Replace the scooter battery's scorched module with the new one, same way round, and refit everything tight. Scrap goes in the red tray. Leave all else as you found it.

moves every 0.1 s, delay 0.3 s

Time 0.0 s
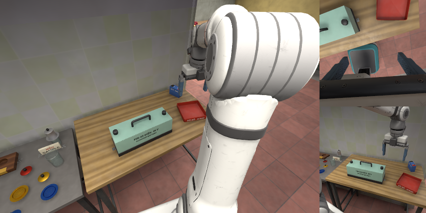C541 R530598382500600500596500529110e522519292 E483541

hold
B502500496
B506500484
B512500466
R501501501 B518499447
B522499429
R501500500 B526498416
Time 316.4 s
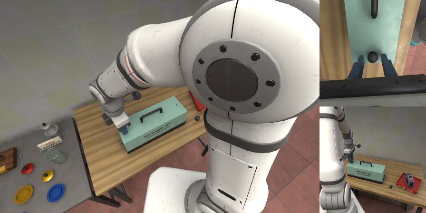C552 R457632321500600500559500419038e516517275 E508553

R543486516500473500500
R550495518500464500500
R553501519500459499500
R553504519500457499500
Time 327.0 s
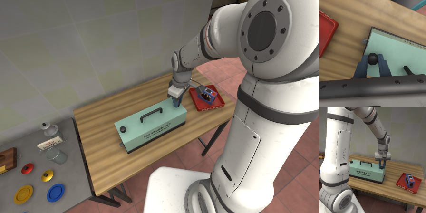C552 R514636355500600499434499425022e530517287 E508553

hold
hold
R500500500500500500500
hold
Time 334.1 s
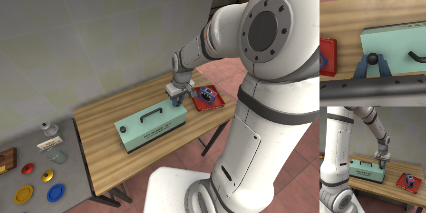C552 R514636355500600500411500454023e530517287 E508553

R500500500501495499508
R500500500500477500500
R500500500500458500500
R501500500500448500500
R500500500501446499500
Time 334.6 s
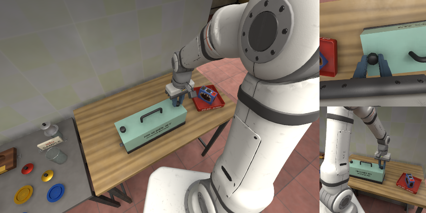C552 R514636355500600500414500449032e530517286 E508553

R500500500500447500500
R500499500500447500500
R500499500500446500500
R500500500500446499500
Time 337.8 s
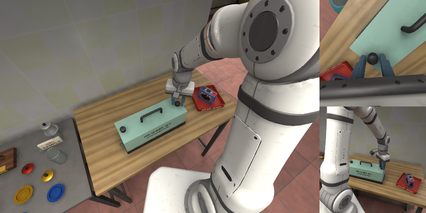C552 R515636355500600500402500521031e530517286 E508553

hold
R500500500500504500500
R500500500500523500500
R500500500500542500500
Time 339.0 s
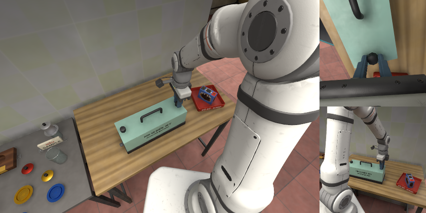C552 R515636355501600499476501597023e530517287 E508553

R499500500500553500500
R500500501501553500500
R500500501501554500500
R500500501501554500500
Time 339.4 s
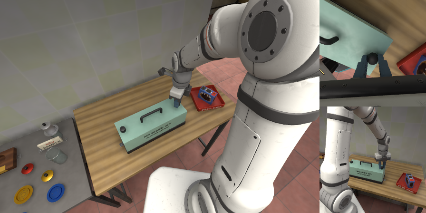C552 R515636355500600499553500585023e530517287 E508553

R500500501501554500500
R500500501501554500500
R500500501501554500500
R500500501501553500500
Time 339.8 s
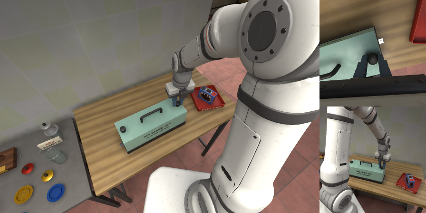C552 R515636355500600499598500521023e530517287 E508553

R500500501501553500500
R500500501501554500500
R500500501501554500500
R501500501501554500500
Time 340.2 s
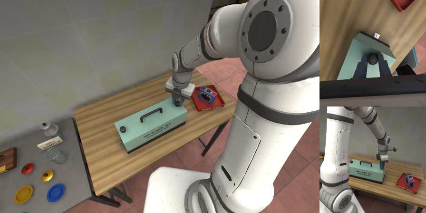C552 R514636355500600499583500445023e530517287 E508553

R501500501501554500500
R501500500501554500500
R500500500501554500500
R500500500500482500500
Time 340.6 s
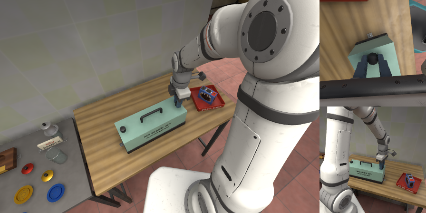C552 R514636355500600500518500402023e530517287 E508553

hold
hold
hold
hold
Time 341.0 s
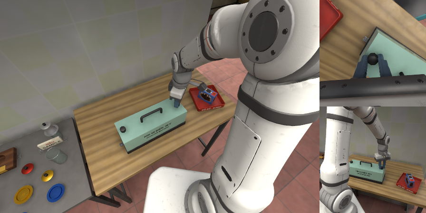C552 R515636355500600500472500404023e530517286 E508553

R500500500499505500490
R500500500499510500500
R500500500500513500500
R500500500500514500500
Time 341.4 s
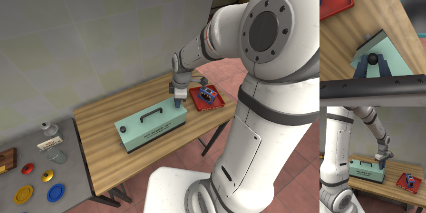C552 R515636355500600500495500400023e530517286 E508553

R500500500500515500500
R500500500500514500500
R500500500500511500500
R500500500500507500500
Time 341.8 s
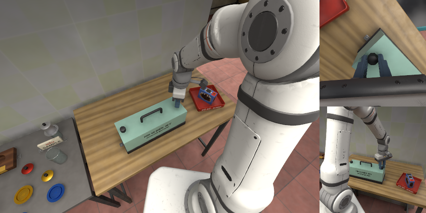C552 R515636355500600500479500402022e530517287 E508553

R500500500500505500500
R500500500500505500500
R500500500500505500500
R500500500500505500500
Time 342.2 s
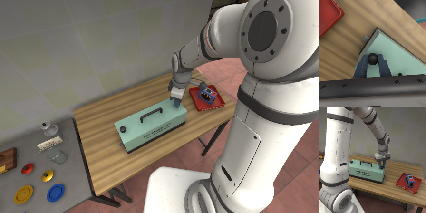C552 R514636355500600500465500406022e530517287 E508553

hold
hold
R500500500500502500516
hold
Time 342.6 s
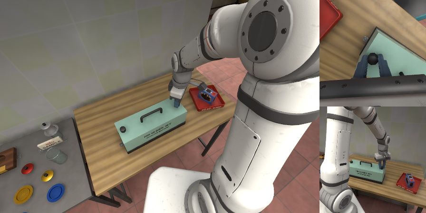C552 R514636355500600500459500409022e530517287 E508553

hold
hold
hold
hold
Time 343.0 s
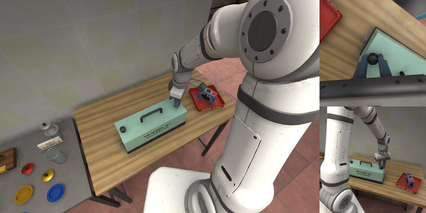C552 R514636355500600500458500409028e530517287 E508553

R500499500
R500494500
R501487500
R501479499
R501472497
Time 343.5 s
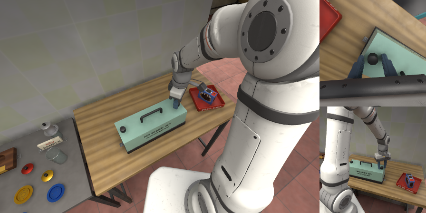C552 R514636355500600500457500410038e530517287 E508553

R502465490
R504461481
R505463476
R505468476
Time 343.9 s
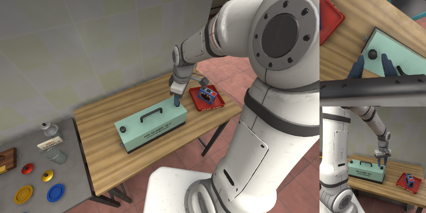C552 R515628354500600500457500410038e531516281 E508553

R504477483
R503486489
R501494496
hold
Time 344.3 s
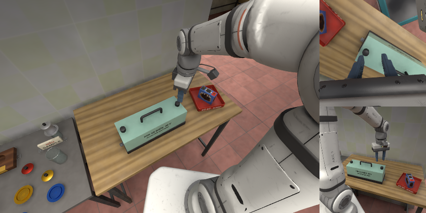C552 R517612346500600500457500409038e535513264 E508553

hold
hold
hold
hold
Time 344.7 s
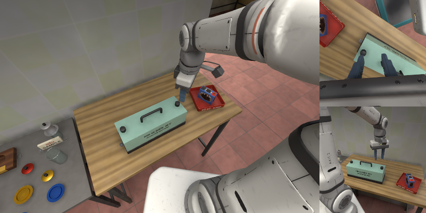C552 R517609343500600500457500409038e536513260 E508553

hold
hold
hold
hold
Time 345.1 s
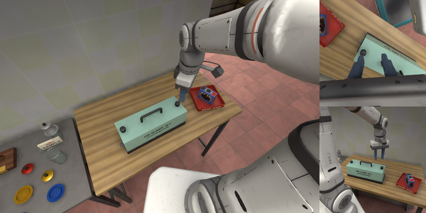C552 R517609343500600500457500409038e536513260 E508553

hold
hold
hold
hold
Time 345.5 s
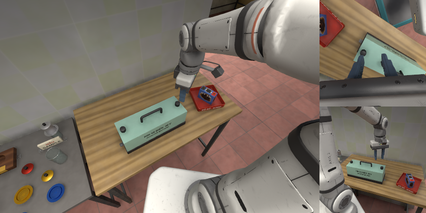C552 R517609343500600500457500409038e536513260 E508553

done
